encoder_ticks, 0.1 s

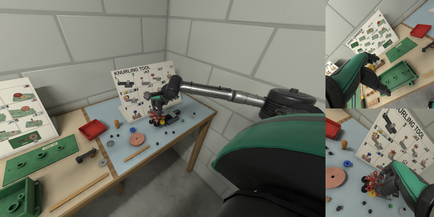R joints 51 77 -54 113 54 -61 47, 503 -346 962, -1 0 -100, 99 -12 -1, 13, tips 15 26 125, 16 63 126, 7 44 66, -10 42 59, -21 41 54. L joints 40 61 -14 130 58 -98 41, 439 264 1102, 0 0 -100, -100 0 0, 96, tips 15 12 123, 21 -106 124, 4 -106 125, -13 -107 122, -28 -104 102. Torso joints 299. Base. Head -38 34. Camera 102 -54 1368, 61 -50 -61, -61 -79 4
2633,2926,1438,3329,2662,1354,2577,13,15,26,125,16,63,126,7,44,66,-10,42,59,-21,41,54,2498,2740,1893,3523,2710,937,2511,96,15,12,123,21,-106,124,4,-106,125,-13,-107,122,-28,-104,102,299,0,0,2048,1620,2438

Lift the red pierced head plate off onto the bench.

2650,2933,1454,3334,2690,1330,2560,0,16,33,123,17,56,124,7,45,66,-10,42,58,-21,41,53,2497,2740,1893,3523,2710,937,2511,96,15,12,123,21,-106,124,4,-106,125,-13,-107,122,-28,-104,102,299,0,0,2048,1621,2437
